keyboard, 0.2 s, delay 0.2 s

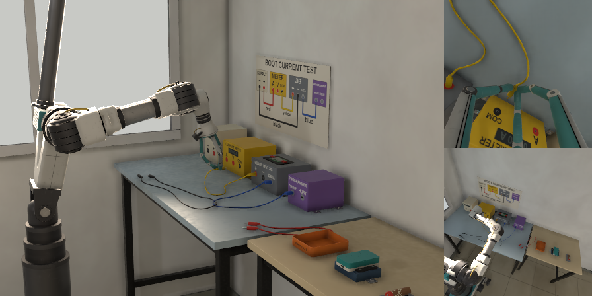R -19 644 2472, 26 96 13, -46 0 89, 4, tips 0 -17 198, 4 1 199, -4 1 200. Base. Camera 695, 0 22 97, 100 0 0

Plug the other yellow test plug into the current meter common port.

> d11 w5 e1 z13
